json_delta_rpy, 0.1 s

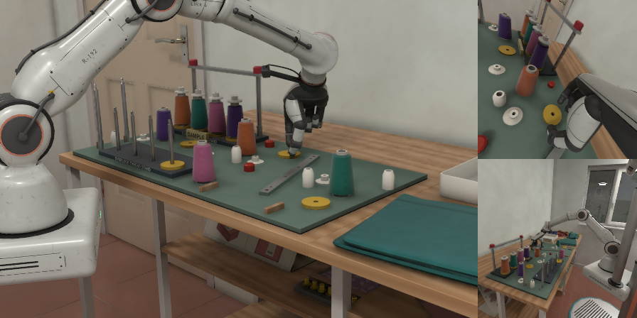R 657 360 36, -12 2 -99, 15 99 0, 39, tips 21 25 168, 21 108 169, 9 62 106, -14 57 94, -31 56 84. Base. Camera 281 -1173 466, 15 95 -28, 99 -17 -3

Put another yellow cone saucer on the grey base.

{"arm": {"position": {"x": -0.5, "y": 0.7, "z": -3.9}}}
